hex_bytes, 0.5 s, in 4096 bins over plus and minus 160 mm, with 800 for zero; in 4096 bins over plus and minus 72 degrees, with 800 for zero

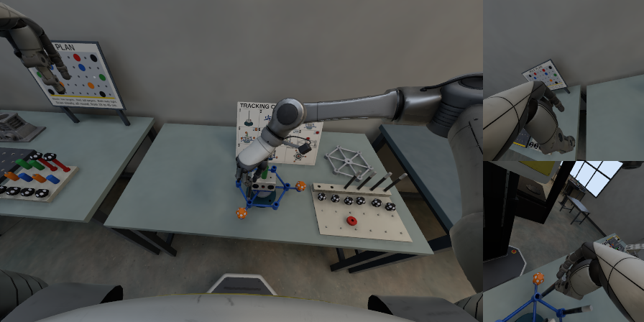R 35 458 304, 2 100 1, -90 2 -43, 2, tips 17 43 134, 25 64 134, 6 58 130, -11 43 72. L -403 174 383, 0 100 0, 47 0 -89, 35, tips 13 -16 134, 16 -87 136, 7 -47 80, -11 -43 71. Base. Camera 1486, 0 77 64, 100 0 0

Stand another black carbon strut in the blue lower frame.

7FA7F78187FA85E803FFF800800800800800800800800800800800800800800800800800800A9B800800800800800800800800800800800800800800800
